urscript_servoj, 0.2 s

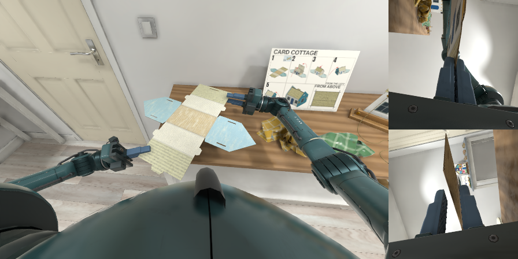R joints 48 23 -36 49 -48 68 -7, 621 -109 151, 24 97 -1, 3 -1 -100, 18. L joints -4 69 -35 109 -2 51 -49, 340 182 131, 27 -96 11, -15 7 99, 1. Torso joints 420. Base. Head 4 49. Camera 107 6 524, 65 5 -76, 8 -100 0
servoj([0.8307, 0.4081, -0.6327, 0.8481, -0.8293, 1.1833, -0.1167]) # right
rq_move(213) # right
servoj([-0.0775, 1.2084, -0.6133, 1.9073, -0.0341, 0.8886, -0.8617]) # left
rq_move(252) # left
set_torso([0.420])
set_base([0.000, 0.000, 0.0000])
set_head([0.0780, 0.8636])

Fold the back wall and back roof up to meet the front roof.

servoj([0.8398, 0.3862, -0.6416, 0.8435, -0.8376, 1.1631, -0.1136]) # right
servoj([-0.0781, 1.2074, -0.6128, 1.9070, -0.0336, 0.8899, -0.8634]) # left
rq_move(255) # left
